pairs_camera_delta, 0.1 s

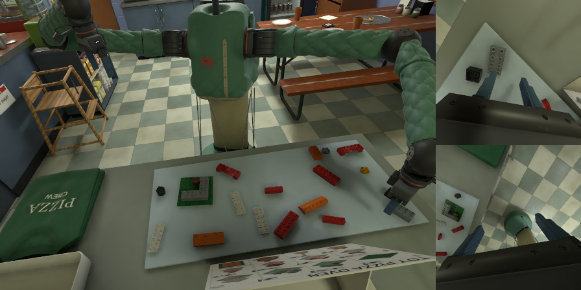R -420 -274 852, 8 74 66, -73 -41 55, 110. L 538 184 717, 7 74 67, -79 45 -42, 50. Base. Camera 715, -8 -74 -66

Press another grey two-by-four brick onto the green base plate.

R: position x=+0 y=+0 z=+0 | L: position x=+37 y=+7 z=-4 rotation rx=-0.1 ry=+0.2 rz=-0.2 | base forward=+0 left=+0 turn_left=+0.0
